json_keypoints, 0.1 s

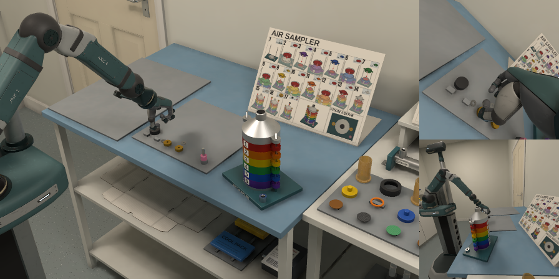R 47 616 68, 0 0 -100, 0 100 0, 11, tips 17 28 107, 18 65 108, 6 43 74. Base. Camera 1276 -416 1085, -58 59 -56, 74 67 -6
{"arm": {"points": [46.4, 616.4, 188.0, 46.5, 600.4, 68.0, 46.5, 631.2, 67.9], "thumb": [17.3, 28.4, 106.7], "index": [17.6, 65.2, 107.8], "middle": [6.4, 43.3, 74.3]}, "base": [0.0, 0.0, 0.000]}

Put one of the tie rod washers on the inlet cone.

{"arm": {"points": [44.3, 615.5, 160.7, 44.7, 599.9, 40.7, 44.8, 630.7, 40.7], "thumb": [17.2, 28.7, 106.7], "index": [17.0, 65.1, 107.6], "middle": [6.3, 43.2, 74.4]}}
